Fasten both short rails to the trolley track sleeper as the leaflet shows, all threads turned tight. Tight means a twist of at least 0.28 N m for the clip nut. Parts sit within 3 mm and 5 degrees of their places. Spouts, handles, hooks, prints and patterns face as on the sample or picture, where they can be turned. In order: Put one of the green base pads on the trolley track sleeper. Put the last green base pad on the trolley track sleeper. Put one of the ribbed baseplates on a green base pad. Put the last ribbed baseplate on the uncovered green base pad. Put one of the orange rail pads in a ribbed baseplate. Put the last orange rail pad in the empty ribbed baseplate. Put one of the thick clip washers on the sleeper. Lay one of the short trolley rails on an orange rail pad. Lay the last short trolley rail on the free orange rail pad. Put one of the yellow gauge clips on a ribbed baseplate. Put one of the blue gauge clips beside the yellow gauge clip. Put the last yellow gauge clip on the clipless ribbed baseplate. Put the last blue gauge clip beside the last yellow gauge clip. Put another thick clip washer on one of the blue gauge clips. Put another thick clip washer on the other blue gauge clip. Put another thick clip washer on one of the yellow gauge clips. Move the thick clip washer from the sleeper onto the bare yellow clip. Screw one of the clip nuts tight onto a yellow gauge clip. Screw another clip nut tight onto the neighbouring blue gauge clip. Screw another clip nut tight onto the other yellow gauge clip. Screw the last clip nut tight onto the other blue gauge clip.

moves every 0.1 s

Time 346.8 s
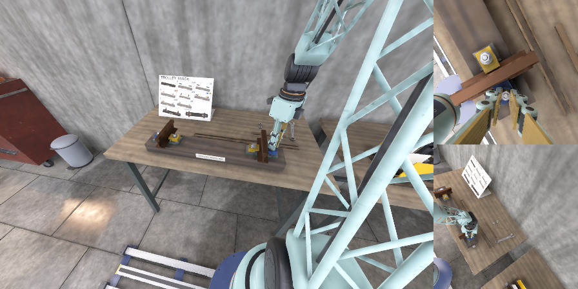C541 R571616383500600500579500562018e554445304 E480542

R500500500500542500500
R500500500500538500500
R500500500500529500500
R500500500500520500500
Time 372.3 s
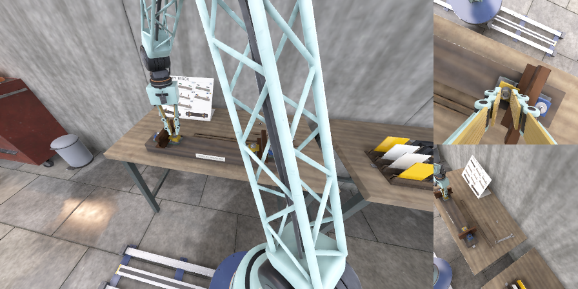C541 R442613409500600500401500485023e497462328 E480542

R500500500500459500500
R500499500500458500500
R500500500500458500500
R500500500500459500500
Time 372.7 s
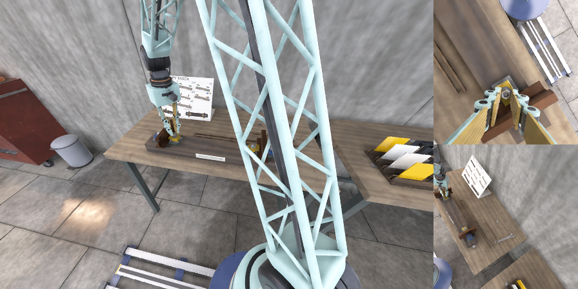C541 R442613409500600500428500431023e497462328 E480542

R500500500500459500500
R500500500500459500500
R500500500500459500500
R500500500500459500500
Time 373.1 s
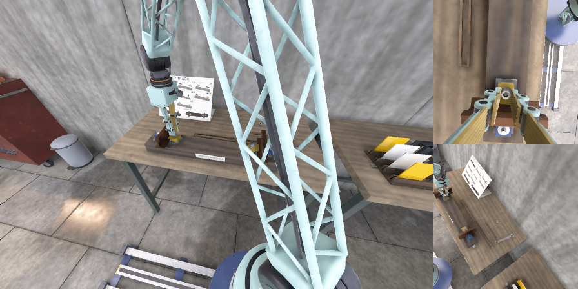C541 R442613409500600500479500402023e497462328 E480542

R500500500500458500500
R500500500500458500500
R500500500500459500500
R500500500500459500500
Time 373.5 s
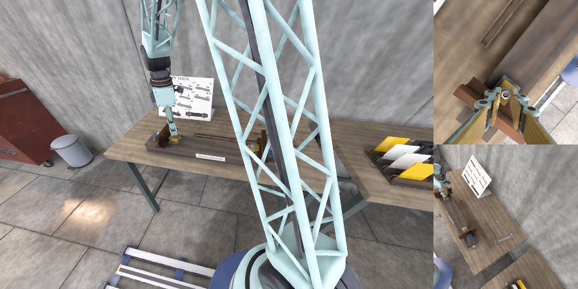C541 R442613409500600500540500408023e497462328 E480542

R500500500500459500500
R500501500500459500500
R500501500500459500500
R500502500500463500500
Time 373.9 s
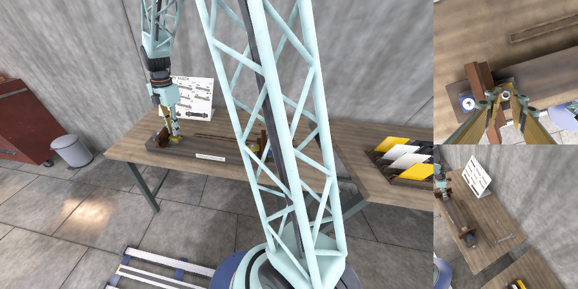C541 R442613409500600500585500447023e497462329 E480542

R500503500500471500500
R500504500500481500500
R500503500500489500485
R500501500500494500500
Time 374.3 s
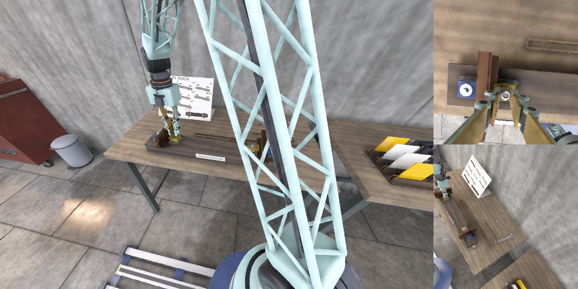C541 R442615409500600500597500476023e497463329 E480542

hold
hold
hold
R500500500500510500500
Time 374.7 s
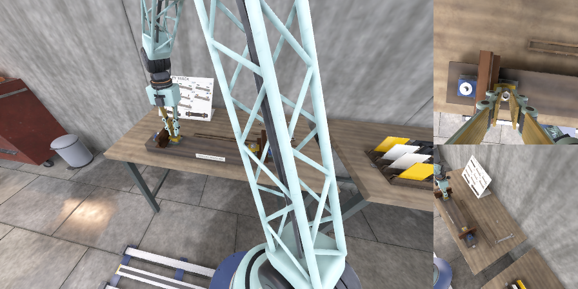C541 R442615409500600500598500478018e497463329 E480542

R500500500500525500500
R500500500500536500500
R500500500500540500500
R500500500500541500500
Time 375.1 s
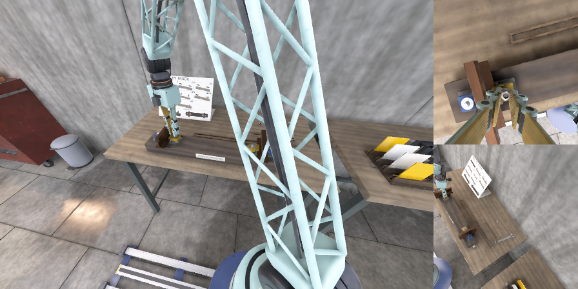C541 R442615409500600500578500437018e497463329 E480542

R500500500500542500500
R500500500500542500500
R500500500500541500500
R500500500500541500500
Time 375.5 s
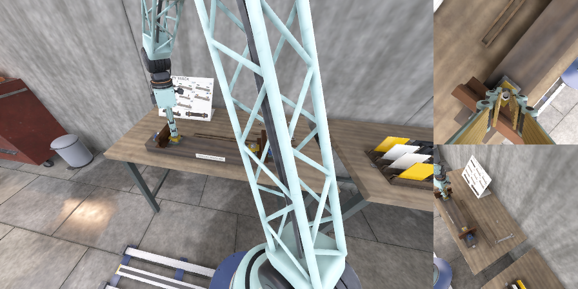C541 R442615409500600500528500404018e497463329 E480542

R500500500500542500500
R500500500500542500500
R500500500500542500500
R500500500500542500500
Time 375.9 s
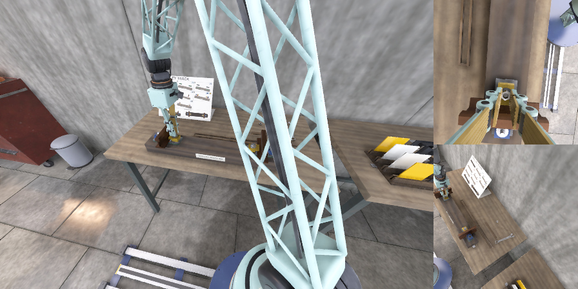C541 R442615409500600500467500406018e497463329 E480542

R500500500500541500500
R500500500500541500500
R500500500500542500500
R500500500500542500500
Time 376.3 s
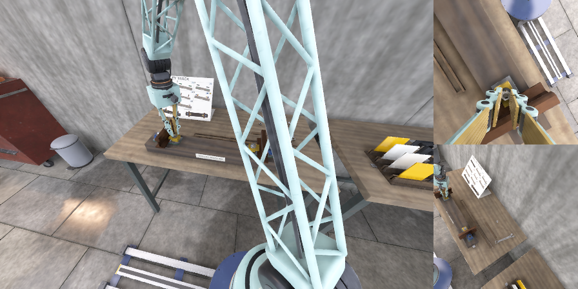C541 R442615409500600500419500442018e497463329 E480542

R500500500500541500500
R500500500500541500500
R500500500500542500500
R500500500500542500500
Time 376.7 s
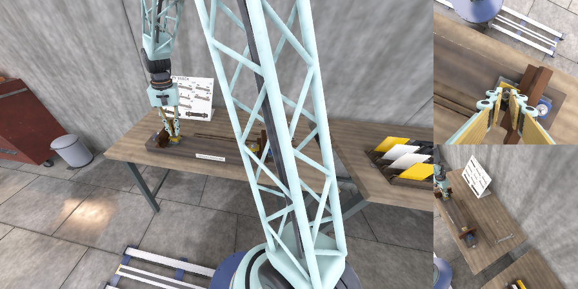C541 R442615409500600500400500499018e497463329 E480542

R500500500500542500500
R500500500500542500500
R500500500500542500500
R500500500500541500500
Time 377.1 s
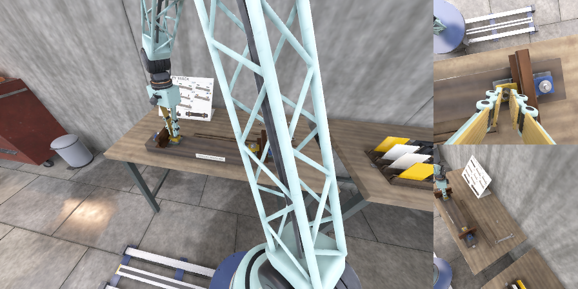C541 R442615409500600500418500557018e497463329 E480542

R500500500500541500500
R500500500500542500500
R500500500500542500500
R500500500500542500500
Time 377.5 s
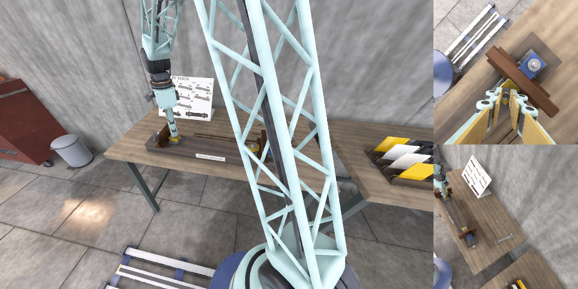C541 R442615409500600500465500594018e497463329 E480542

R500500500500541500500
R500500500500541500500
R500500500500542500500
R500500500500542500500
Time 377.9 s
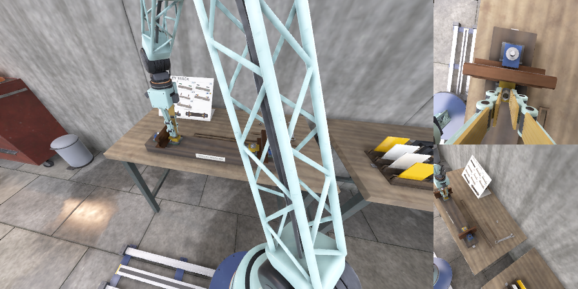C541 R442615409500600500525500597018e496463329 E480542

R500500500500537500500
R500500500500529500500
R500500500500520500500
R500500500500513500510
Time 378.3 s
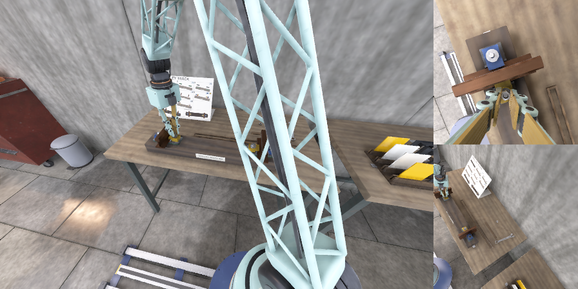C541 R442615409500600500564500576018e496463329 E480542

R500500500500507500505
hold
hold
hold
hold
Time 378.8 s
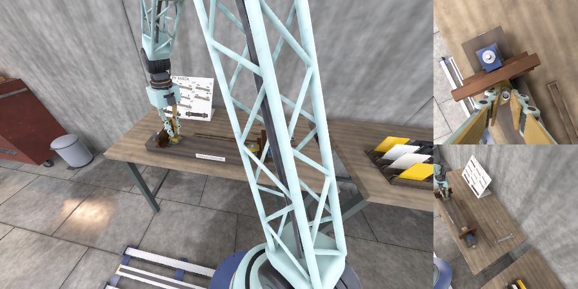C541 R442615409500600500569500572023e496463329 E480542

R500497500500486500500
R500495500500471500500
R500495500500462500500
R500499500500459500500
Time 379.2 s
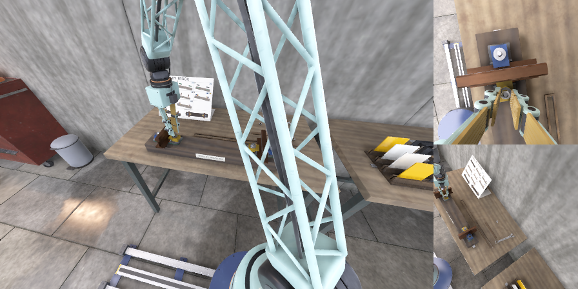C541 R442614409500600500541500591023e497462329 E480542

R500500500500459500500
R500500500500459500500
R500500500500459500500
R500500500500459500500
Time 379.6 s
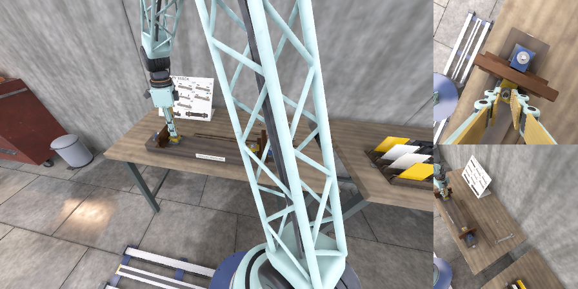C541 R442614409500600500481500598023e497462328 E480542

R500500500500459500500
R500500500500459500500
R500500500500458500500
R500500500500458500500
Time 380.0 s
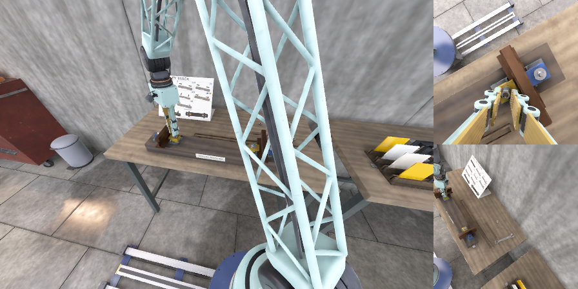C541 R442614409500600500428500570023e497462328 E480542

R500500500500459500500
R500500500500459500500
R500500500500459500500
R500500500500459499500
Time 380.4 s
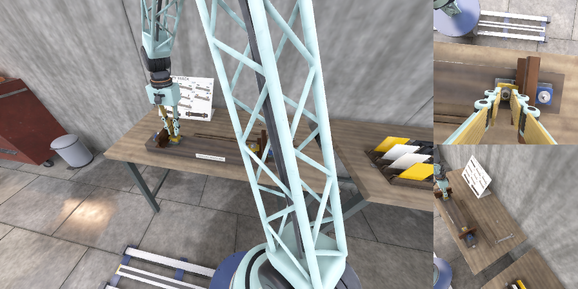C541 R442614409500600500401499516023e497462328 E480542

R500500500500459499500
R500500500500459500500
R501500500500459500500
R500500500500459500500
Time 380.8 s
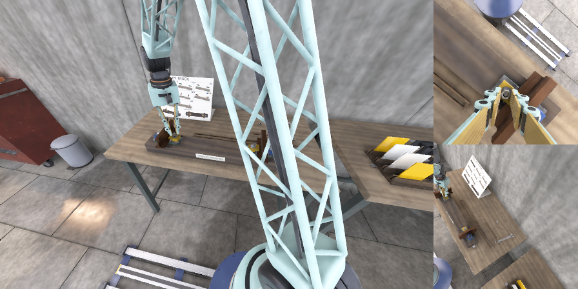C541 R442614409500600500410500457023e497462328 E480542

R500500500500459500500
R500500500500459500500
R500500500500459500500
R500500500500459500500
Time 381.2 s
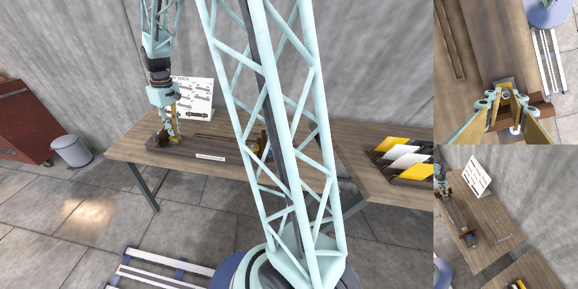C541 R442614409500600500450500413023e497462328 E480542

R500500500500459500500
R500500500500459500500
R500500500500459500500
R500500500500459500500
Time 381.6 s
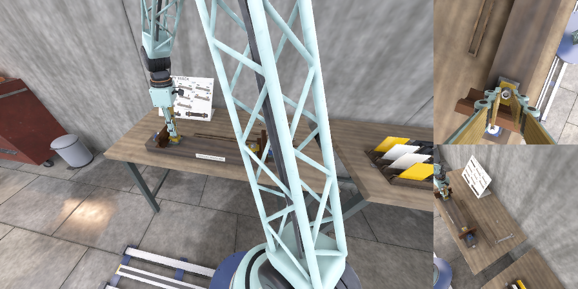C541 R442614409500600500508500400023e497462329 E480542

R500500500500459500500
R500500500500459500500
R500500500500458500500
R500500500500458500500
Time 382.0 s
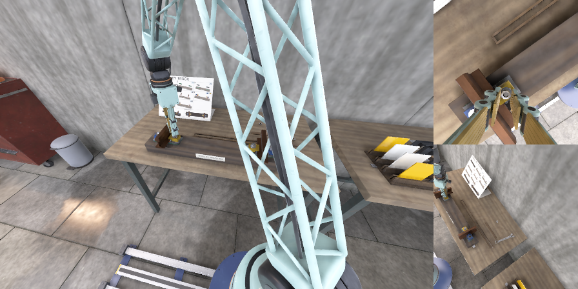C541 R442614409500600500564500423023e497462329 E480542

R500501500500459500500
R500502500500464500500
R500503500500472500500
R500503500500481500500
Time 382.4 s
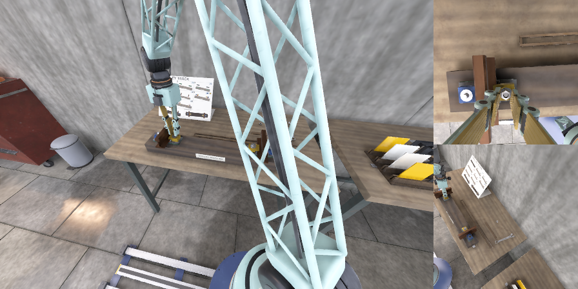C541 R442614409500600500594500465023e497463329 E480542

R500503500500488500485
R500502500500494500500
hold
hold
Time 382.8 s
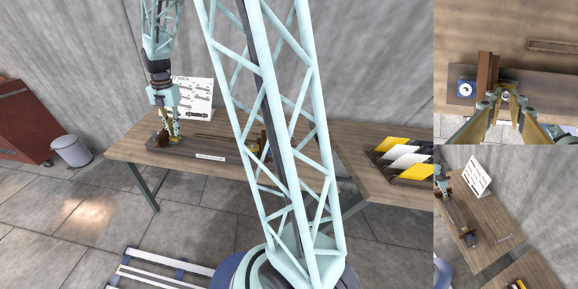C541 R442615409500600500597500477018e497463329 E480542

hold
R500500500500510500500
R500500500500525500500
R500500500500536500500
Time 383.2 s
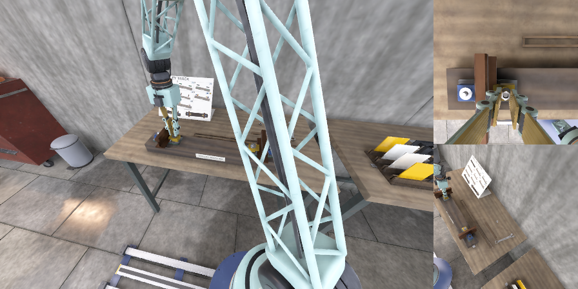C541 R442615409500600500592500461018e497463329 E480542

R500500500500540500500
R500500500500541500500
R500500500500541500500
R500500500500541500500
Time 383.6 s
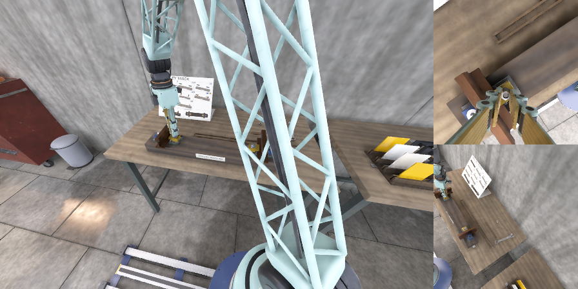C541 R442615409500600500554500416018e497463329 E480542

R500500500500541500500
R500500500500541500500
R500500500500542500500
R500500500500542500500
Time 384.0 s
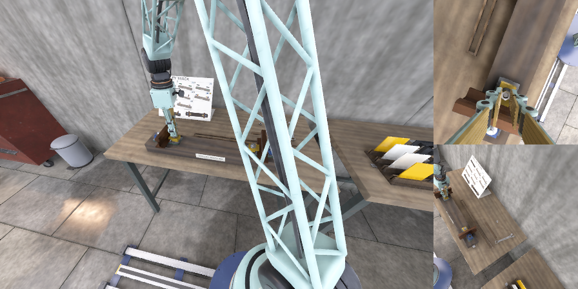C541 R442615409500600500496500400018e497463329 E480542

R500500500500541500500
R500500500500541500500
R500500500500542500500
R500500500500542500500
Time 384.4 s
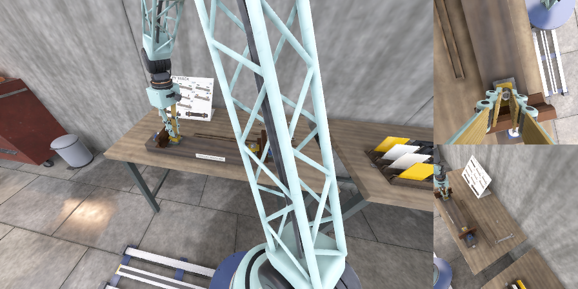C541 R442615409500600500439500421018e497463329 E480542

R500500500500541500500
R500500500500541500500
R500500500500541500500
R500500500500542500500
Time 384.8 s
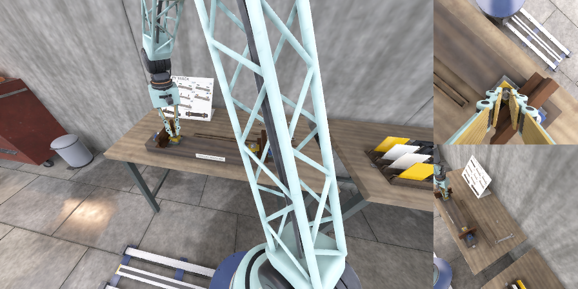C541 R442615409500600500405500469018e497463329 E480542

R500500500500542500500
R500500500500541500500
R500500500500541500500
R500500500500541500500
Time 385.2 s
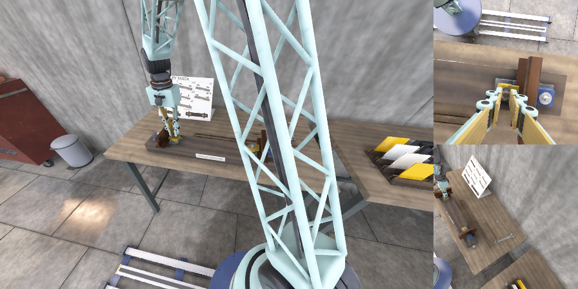C541 R442615409500600500404500530018e497463329 E480542

R500500500500542500500
R500500500500542500500
R500500500500541500500
R500500500500541500500
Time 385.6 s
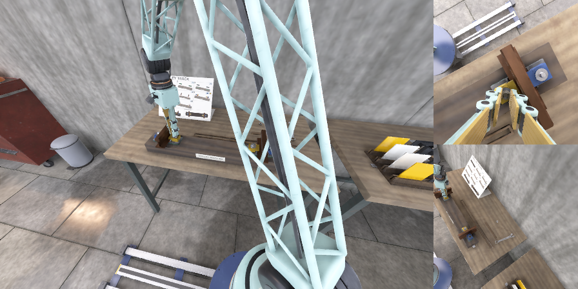C541 R442615409500600500439500579018e497463329 E480542

R500500500500541500500
R500500500500541500500
R500500500500542500500
R500500500500542500500
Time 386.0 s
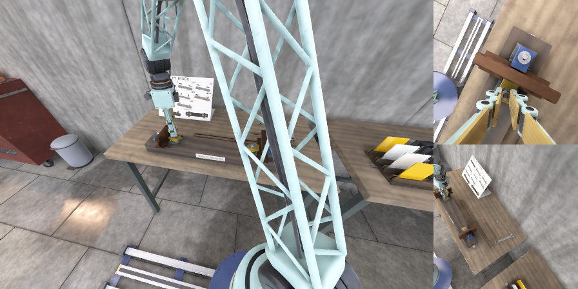C541 R442615409500600500495500600018e496463329 E480542

R500500500500542500500
R500500500500542500500
R500500500500537500500
R500500500500529500500
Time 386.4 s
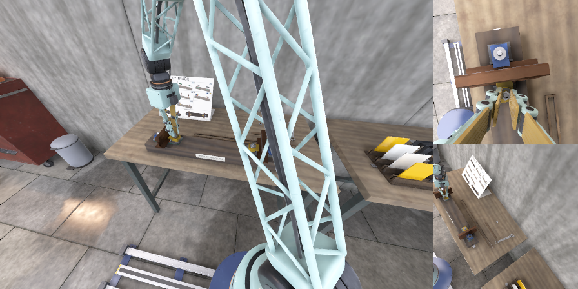C541 R442615409500600500552500586018e496463329 E480542

R500500500500520500500
R500500500500513500510
R500500500500507500505
hold
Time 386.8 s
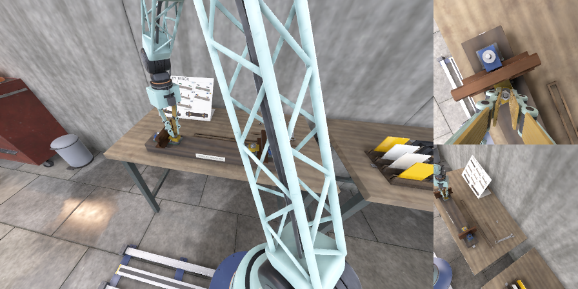C541 R442615409500600500569500572022e496463329 E480542

hold
hold
hold
R500498500500485500500
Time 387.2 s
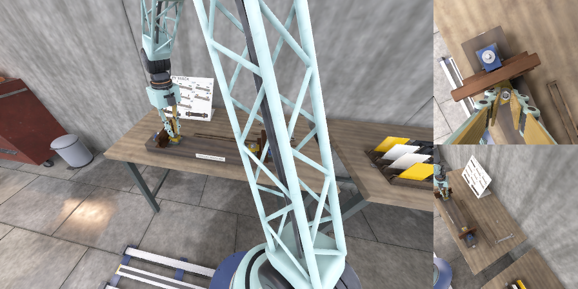C541 R442615409500600500569500572023e496463329 E480542

R500495500500470500500
R500495500500462500500
R500498500500460500500
R500501500500459500500
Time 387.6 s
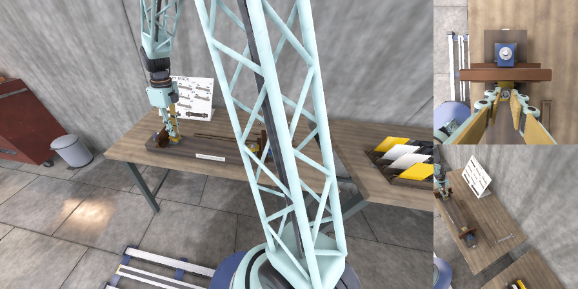C541 R442614409500600500526500597023e497462329 E480542

R500500500500459500500
R500500500500458500500
R500500500500458500500
R500500500500459500500
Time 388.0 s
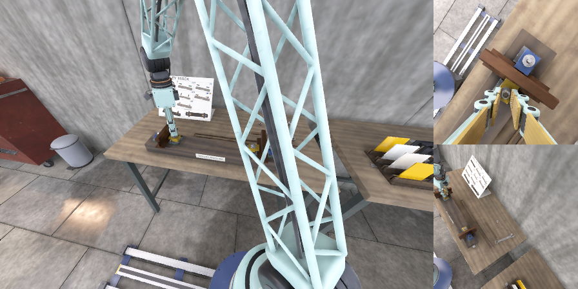C541 R442614409500600500466500594023e497462329 E480542

R500500500500459500500
R500500500500459500500
R500500500500459500500
R500500500500459500500
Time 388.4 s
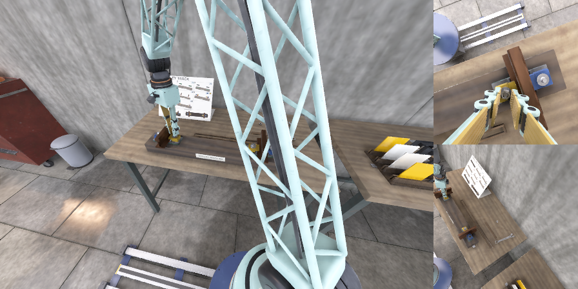C541 R442614409500600500418500558023e497462329 E480542

R500500500500459500500
R500500500500459500500
R500500500500459500500
R500500500500458500500
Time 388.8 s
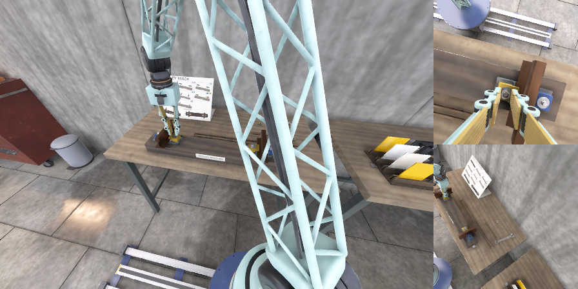C541 R442614409500600500400500501023e497462329 E480542

R500500500500458500500
R500500500500459499500
R500500500500459499500
R500500500500459500500
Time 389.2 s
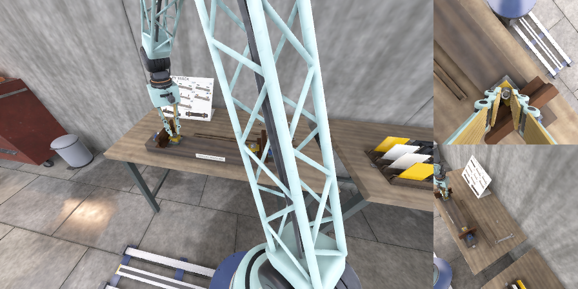C541 R442614409500600500417500444023e497462329 E480542

R501500500500459500500
R500500500500459500500
R499500500500459500500
R500500500500459500500
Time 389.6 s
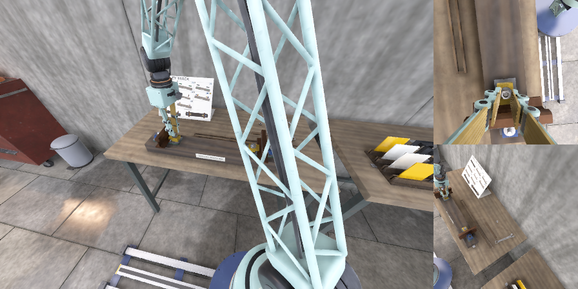C541 R442614409500600500464500407023e497462329 E480542

R500500500500459500500
R500500500500459500500
R500500500500458500500
R500500500500458500500
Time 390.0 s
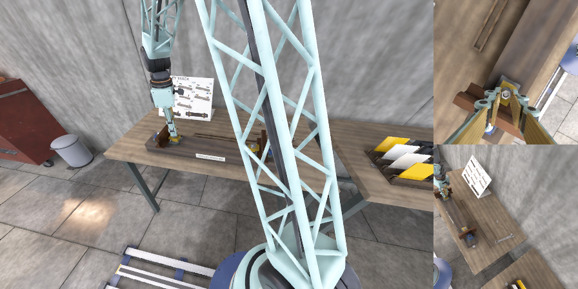C541 R442614409500600500524500403023e497462329 E480542

R500500500500459500500
R500500500500459500500
R500500500500459500500
R500501500500459500500
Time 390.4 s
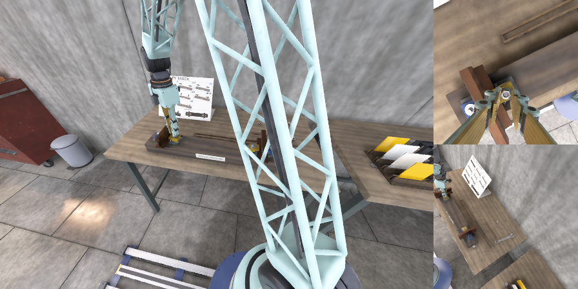C541 R442614409500600500575500434023e497462329 E480542

R500502500500464500500
R500504500500472500500
R500503500500481500500
R500502500500488500485
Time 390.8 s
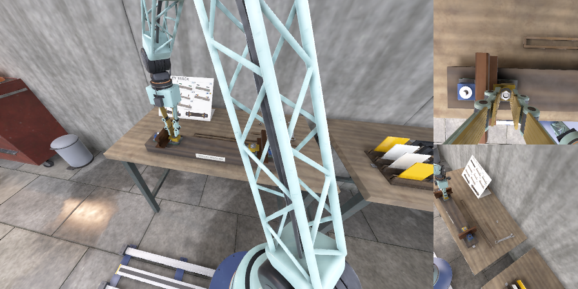C541 R442615409500600500596500472023e497463329 E480542

R500501500500494500500
hold
hold
R500500500
